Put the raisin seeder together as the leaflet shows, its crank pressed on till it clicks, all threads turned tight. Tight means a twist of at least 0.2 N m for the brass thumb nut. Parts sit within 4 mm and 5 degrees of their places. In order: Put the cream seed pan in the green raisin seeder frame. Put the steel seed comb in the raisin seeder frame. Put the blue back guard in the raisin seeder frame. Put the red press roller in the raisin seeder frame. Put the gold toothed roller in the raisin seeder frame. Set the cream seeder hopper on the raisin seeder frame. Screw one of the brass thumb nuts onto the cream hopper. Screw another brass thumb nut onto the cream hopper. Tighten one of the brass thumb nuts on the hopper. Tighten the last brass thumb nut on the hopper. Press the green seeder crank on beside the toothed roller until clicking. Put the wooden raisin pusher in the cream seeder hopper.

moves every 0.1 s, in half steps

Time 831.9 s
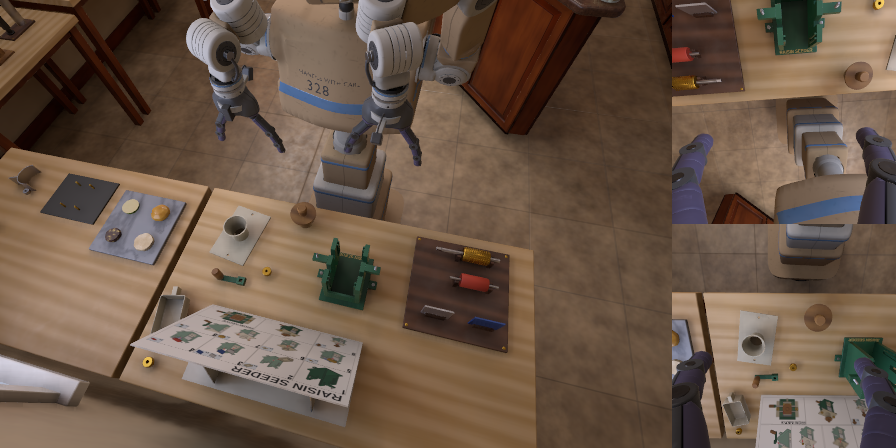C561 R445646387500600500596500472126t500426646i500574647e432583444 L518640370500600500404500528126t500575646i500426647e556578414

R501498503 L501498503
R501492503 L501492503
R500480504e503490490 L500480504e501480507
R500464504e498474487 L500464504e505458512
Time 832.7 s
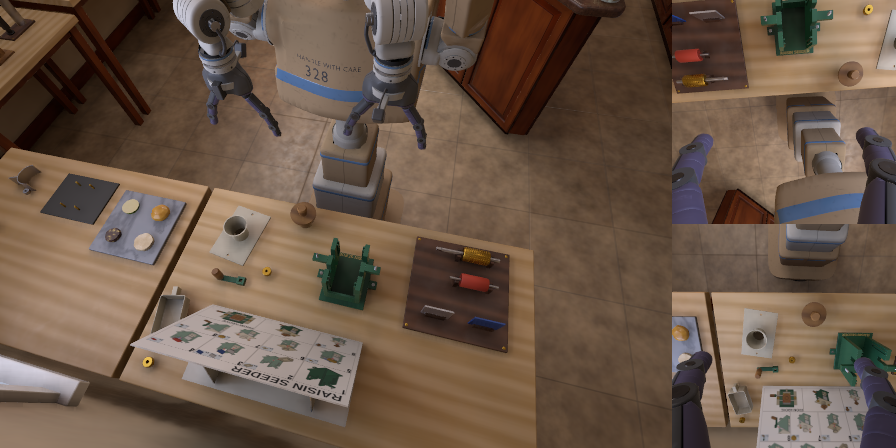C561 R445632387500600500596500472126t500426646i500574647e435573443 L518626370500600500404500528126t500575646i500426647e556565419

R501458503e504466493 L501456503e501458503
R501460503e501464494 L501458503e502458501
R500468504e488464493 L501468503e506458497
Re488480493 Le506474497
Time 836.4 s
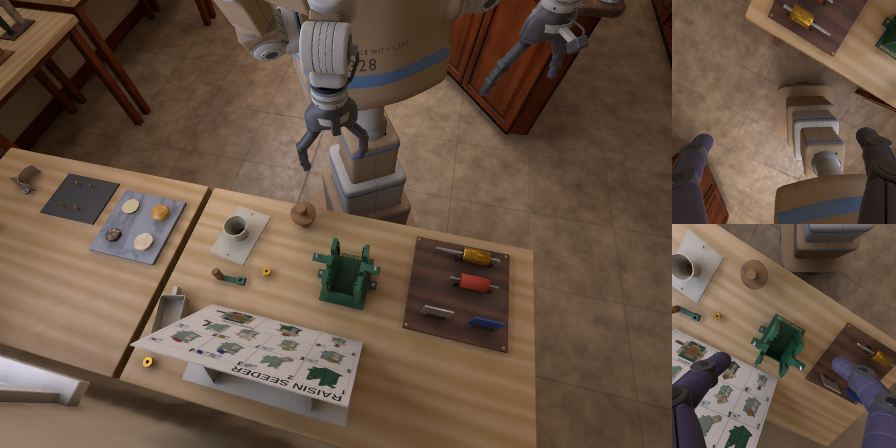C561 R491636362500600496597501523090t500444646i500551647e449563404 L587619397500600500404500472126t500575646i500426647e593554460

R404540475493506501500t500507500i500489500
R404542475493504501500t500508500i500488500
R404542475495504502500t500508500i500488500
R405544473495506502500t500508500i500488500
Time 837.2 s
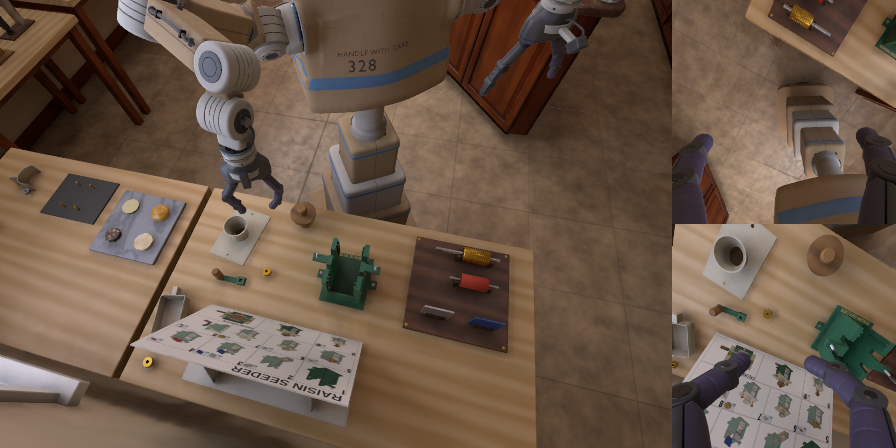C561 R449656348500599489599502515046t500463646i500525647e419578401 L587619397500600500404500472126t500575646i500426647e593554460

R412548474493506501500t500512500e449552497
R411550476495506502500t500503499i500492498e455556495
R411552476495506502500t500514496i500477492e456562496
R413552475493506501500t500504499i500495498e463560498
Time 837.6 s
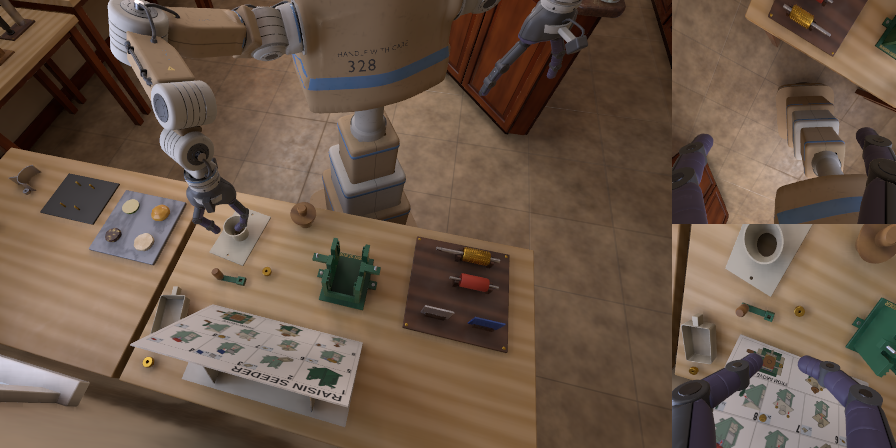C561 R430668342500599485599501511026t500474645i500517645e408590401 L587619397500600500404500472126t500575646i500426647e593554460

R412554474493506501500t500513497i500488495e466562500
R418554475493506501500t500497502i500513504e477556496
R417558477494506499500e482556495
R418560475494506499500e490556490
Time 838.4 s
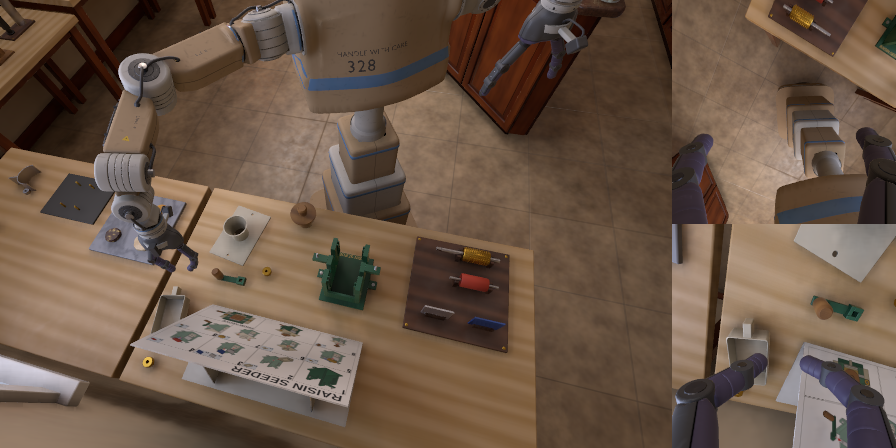C561 R393697330500598478600500502029t500477646i500522646e402615397 L587619396500600500404500472126t500575646i500426647e593554460

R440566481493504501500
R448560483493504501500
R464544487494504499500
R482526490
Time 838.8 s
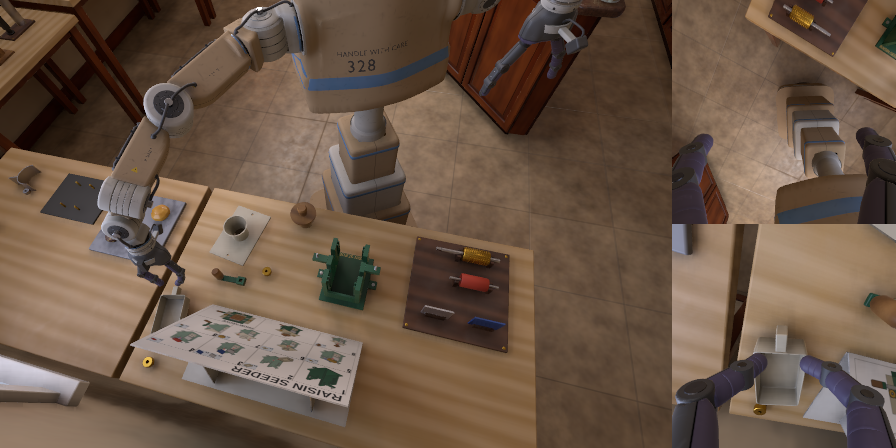C561 R381710326500597475600500499029t500477646i500522646e409626391 L587619396500600500404500472126t500575646i500426647e593554460

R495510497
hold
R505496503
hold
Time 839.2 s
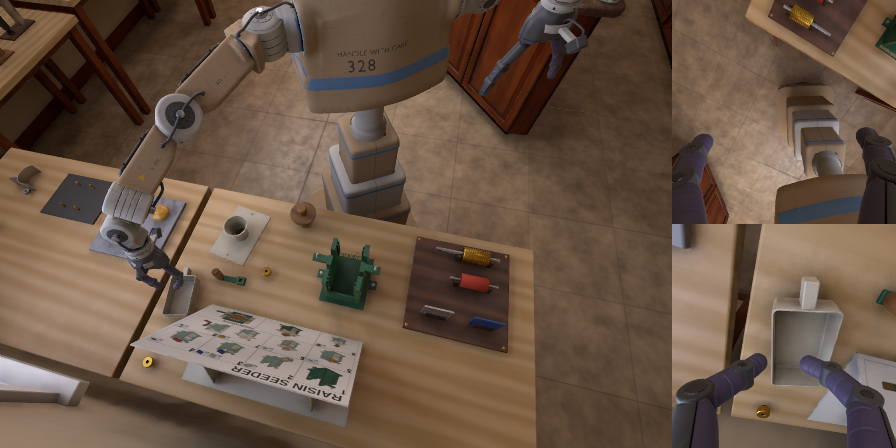C561 R379712325500597474600500499029t500477646i500522646e411629389 L587619397500600500404500472126t500575646i500426647e593554460

hold
hold
hold
R509496521
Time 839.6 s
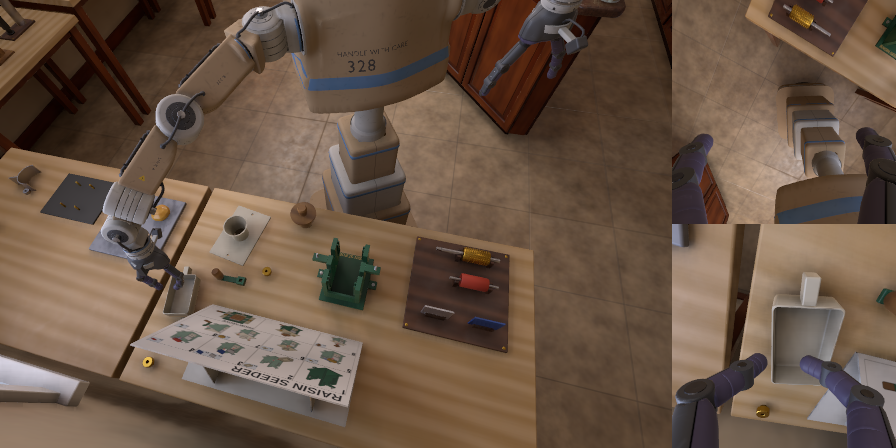C561 R380712325500597474600500499029t500477646i500522646e411629389 L587619396500600500404500472126t500575646i500426647e593554460

R515496538
R523492558500502500500
R529494568500502500500
R527508558
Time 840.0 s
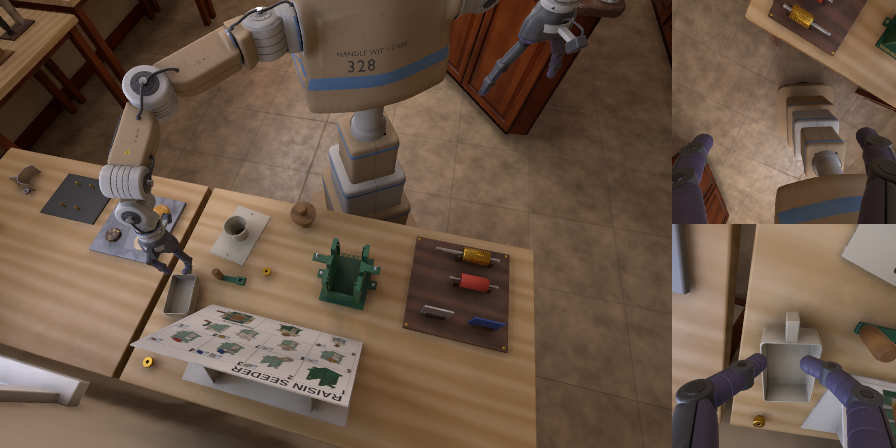C561 R384712336499596474600500498029t500477646i500522646e396624404 L586619397500600500404500472126t500575646i500426647e593554460

R520524538
R512538520
R505544507
R503534504
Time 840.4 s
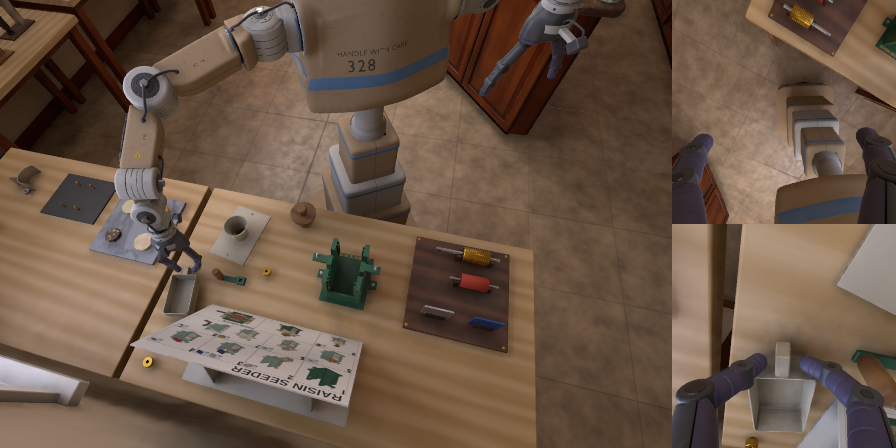C561 R385721340500597474600500498029t500477646i500522646e394626406 L587619396500600500404500472126t500575646i500426647e593554460

R501518503
R503504504
hold
hold
Rt500505500i500495500
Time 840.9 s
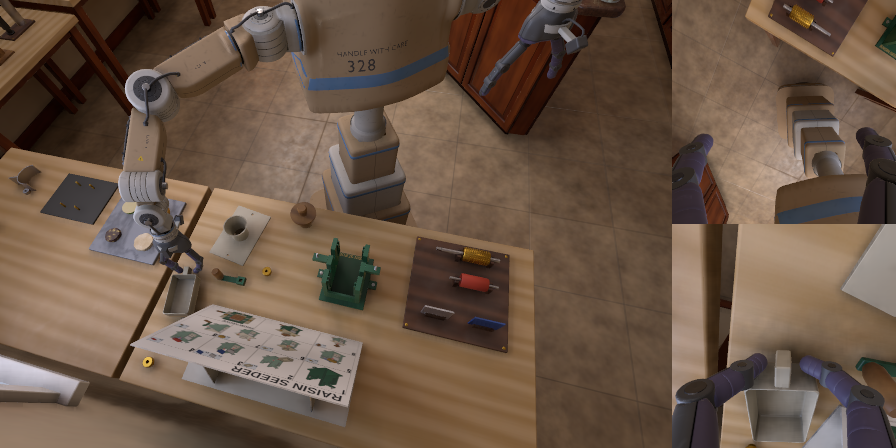C561 R385723340500597474600500498029t500477646i500522646e394627406 L587619397500600500404500472126t500575646i500426647e593554460

hold
hold
Rt500505500i500495500
Rt500505500i500495500
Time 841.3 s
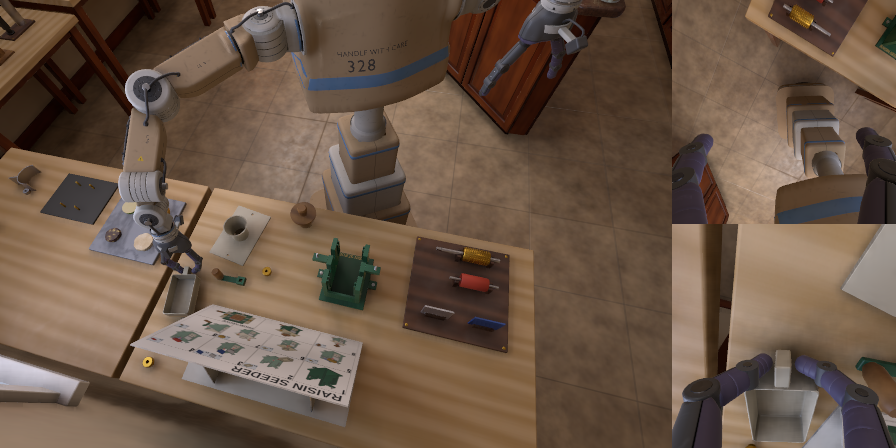C561 R385723340500597474600500498019t500482646i500517646e394627406 L587619397500600500404500472126t500575646i500426647e593554460

hold
Rt500505500i500495500
Rt500505500i500495500
Rt500513494i500481491
Rt500525485i500463476
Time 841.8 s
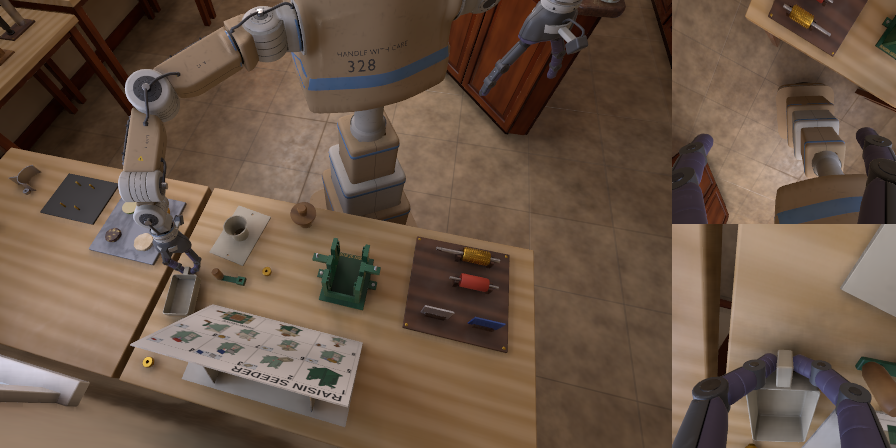C561 R385723340500597474600500498009t500487646i500513647e394627406 L587619397500600500404500472126t500575646i500426647e593554460

Rt500534475i500452459
Rt500533477i500453462
Rt500534477i500452461
Rt500533478i500452462
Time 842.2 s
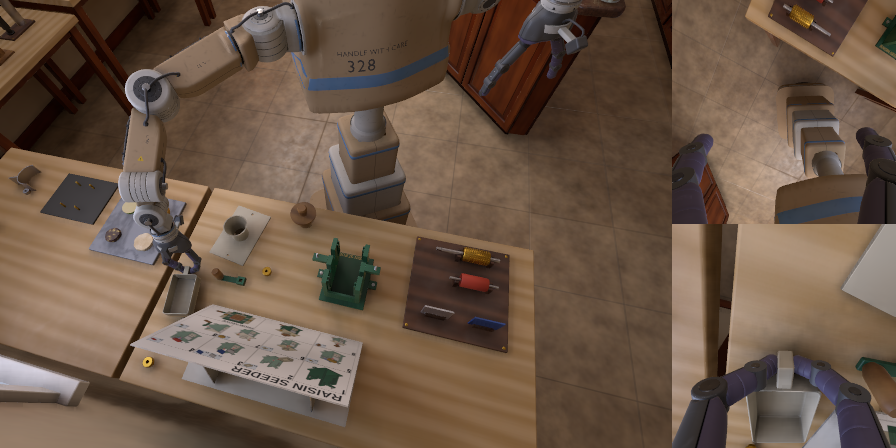C561 R385723340500597474600500498006t500489645i500512646e394627406 L587619397500600500404500472126t500575646i500426647e593554460

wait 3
R503494504
R504492505
hold
hold
R501494503499500502500
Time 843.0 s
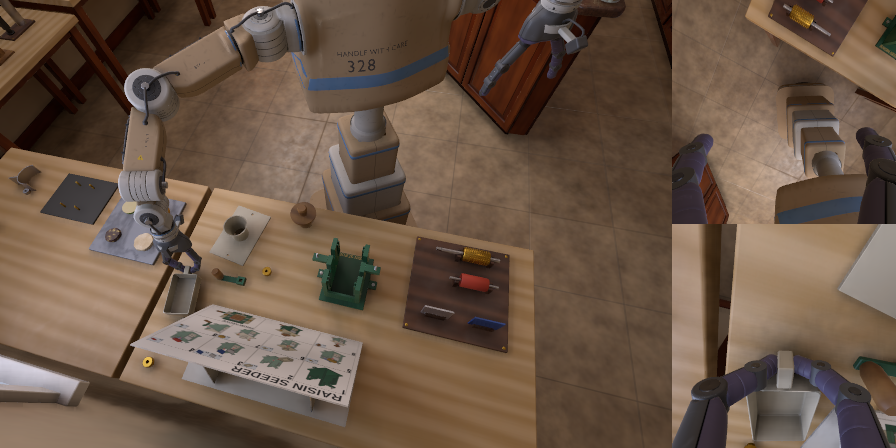C561 R386722340500597474600500498006t500489645i500512646e394627406 L587619397500600500404500472126t500575646i500426647e593554460

R501488503
R503478504
R510458508500502500500
R519440511498504499500
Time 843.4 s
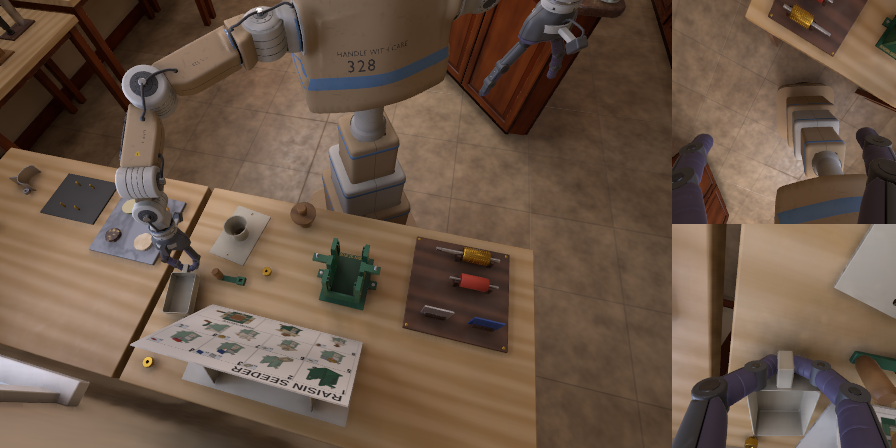C561 R386718340499597474600500498006t500489645i500512646e393625408 L587619396500600500404500472126t500575646i500426647e593554460

R533426518498508499500
R548422524500512500500
R566434530500516500500
R579448535500522500500
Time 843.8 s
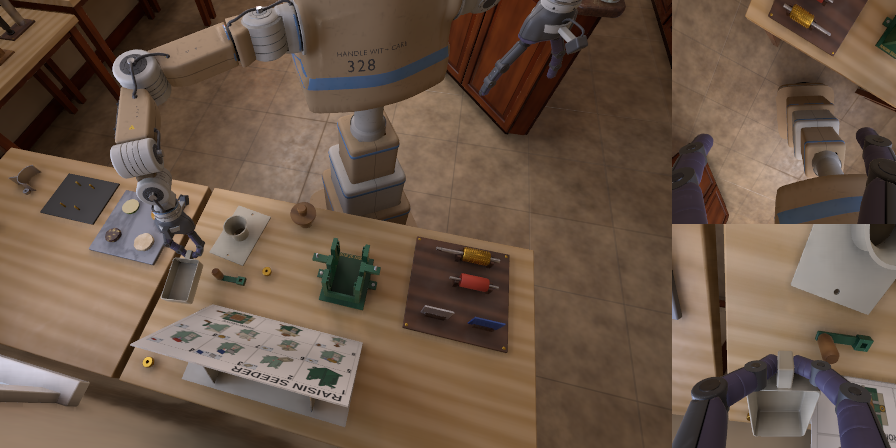C561 R396703345497596473599500489006t500489645i500512646e389622415 L587619397500600500404500472126t500575646i500426647e593554460

R591468539500524500500
R597484540498526499500
R602494543498526499500e517488468 Le497502494
R602498543500524500500
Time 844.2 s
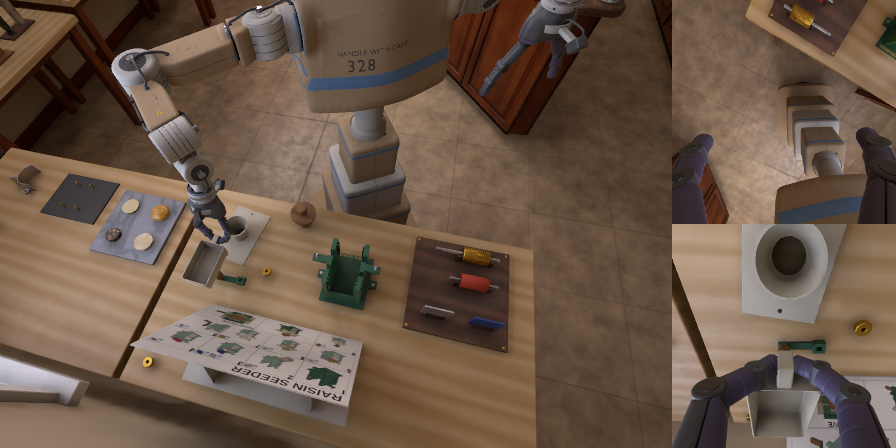C561 R415699353491596473596500471006t500489645i500512646e390621413 L587619397500600500404501472126t500575646i500426647e593554460

R603494541500524500500
R606492540501522498500e553466429
R604486539501518498500e564448426
R601480540500514500500e583434425
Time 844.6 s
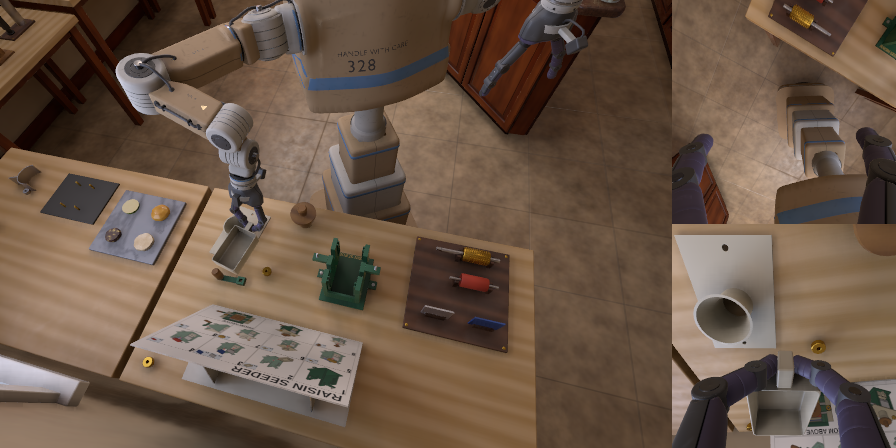C561 R437698362487596474590500456006t500489644i500512646e401613398 L587619396500600500404500472126t500575646i500426647e593554460

R599478543500510500500e599432429
R597478544e608432441
R598482545t500532479i500452461e618436451
R596488546502494501500e618452460
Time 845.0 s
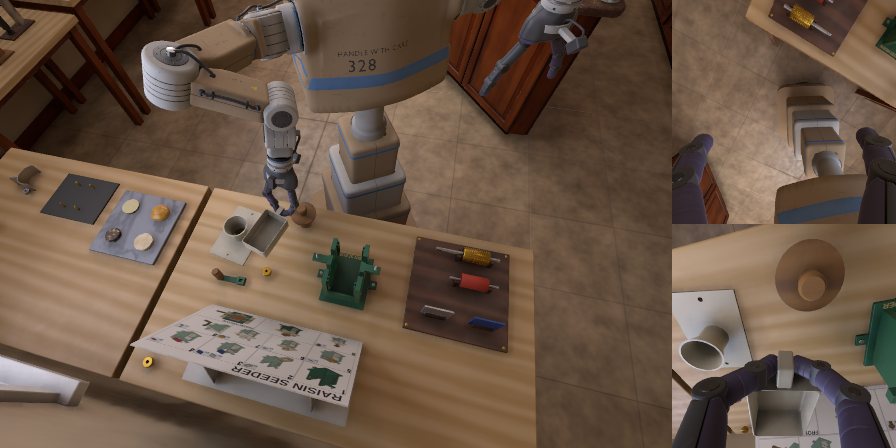C561 R457694371486595474588500452006t500489645i500512646e424598386 L587619397500600500404500472126t500575646i500426647e593554460

R596494549502490501500e621472466
R600500551501486498500e619488474
R597510551501484498500e625500485
R592518549500484500500e629496498
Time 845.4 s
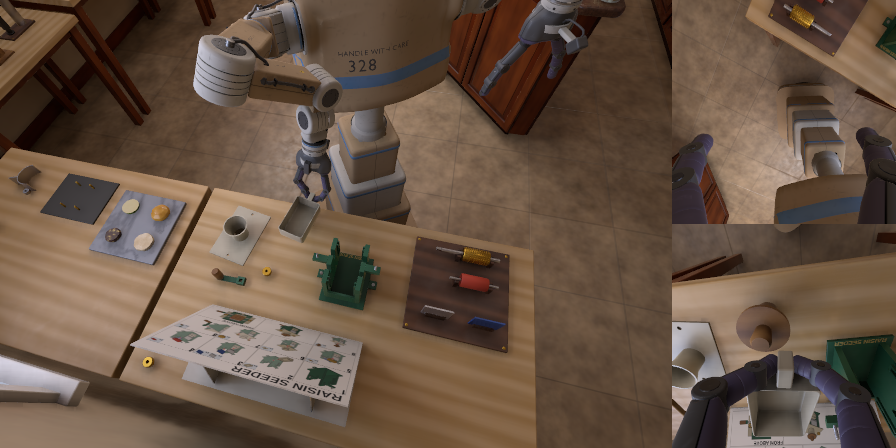C561 R478695381488595473592500461006t500489645i500512646e452594381 L587619397500600500404500472126t500575646i500426647e593554460

R593528542500484500500e627506506
R591534534501484498500e605528508
R586546522501486498500e587546504
R578554507498488499500
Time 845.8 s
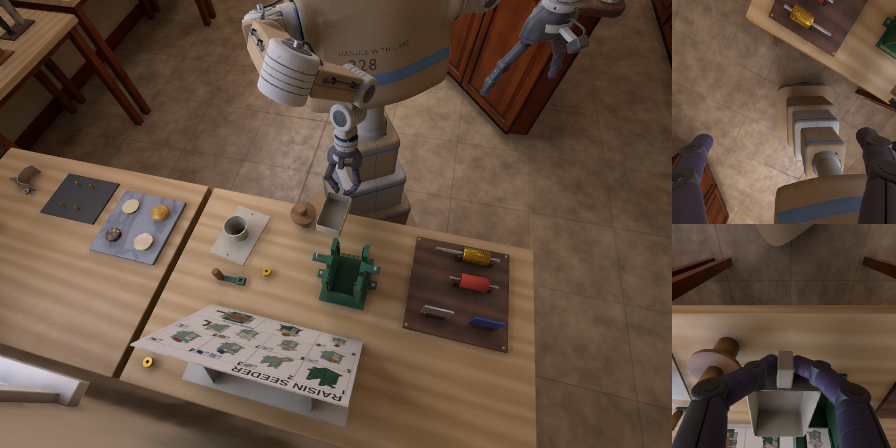C561 R498703389491596472596501471006t500489645i500512646e477599383 L587619397500600500404500472126t500575646i500426647e593554460

R568554489498492499500
R555550480499494497500e528556499
R536536481e511542497
R519522486e505526498
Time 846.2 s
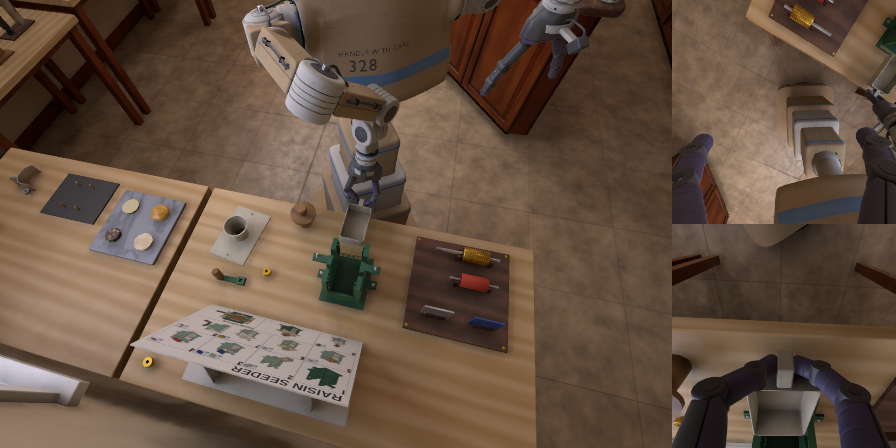C561 R510714386492596471597501476006t500489645i500512646e485610384 L587619397500600500404500472126t500575646i500426647e593555460

R508510493498500499500e503514499
Re499508497
Le498500495
hold
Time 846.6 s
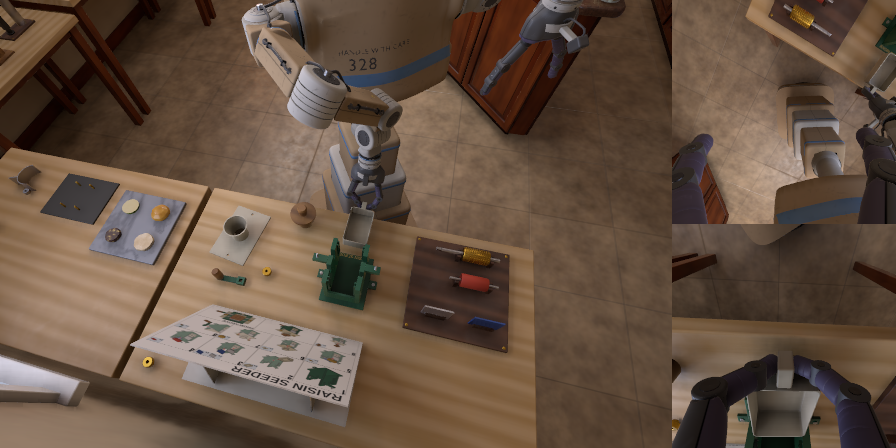C561 R512715385493595471597500476006t500489645i500512646e486612383 L587619397500600500404500472126t500575646i500426647e593554460

hold
hold
hold
R496498503
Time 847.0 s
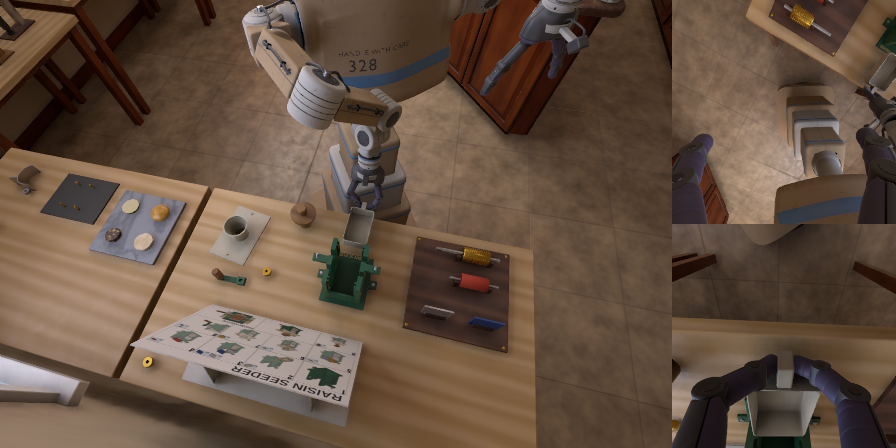C561 R511716385493595471597500476006t500489645i500512646e485612383 L587619397500600500404500472126t500575646i500426647e593554460

hold
R496498503
hold
hold
hold
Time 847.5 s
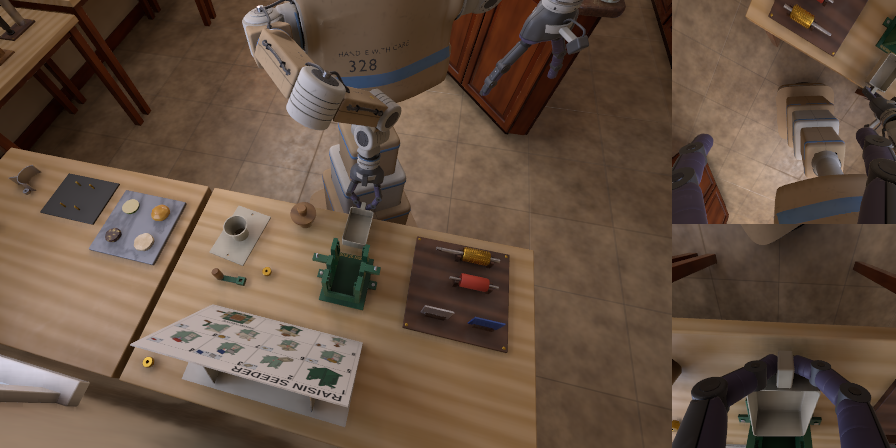C561 R511716385493595471597500476006t500489645i500512646e485613383 L587619397500600500404500472126t500575646i500426647e593554460

R497500496498500499500
R495504493
R493508487496498498500
R492510482
